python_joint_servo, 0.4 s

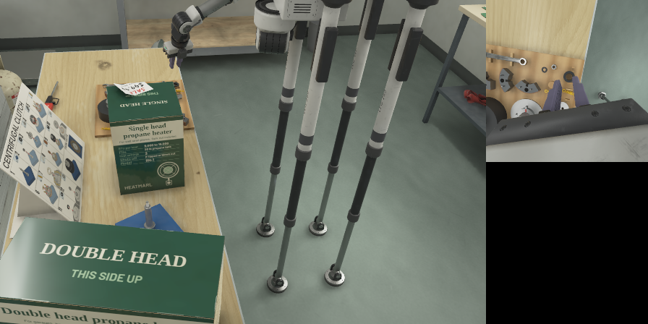R joints 101 104 -111 122 -111 64 90, 564 -351 121, 16 -31 -94, -88 -47 1, 22. Torso joints 676. Base. Camera 556 1378 1035, -14 -76 -64, -99 13 6
arm.servo_j([1.757, 1.818, -1.936, 2.128, -1.932, 1.110, 1.573])
arm.gripper.move(0.022)
torso.move(0.676)
base.move(0.000, 0.000, 0.000)

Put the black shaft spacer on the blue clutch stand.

arm.servo_j([1.719, 1.790, -1.956, 2.103, -1.963, 1.158, 1.703])
arm.gripper.move(0.042)
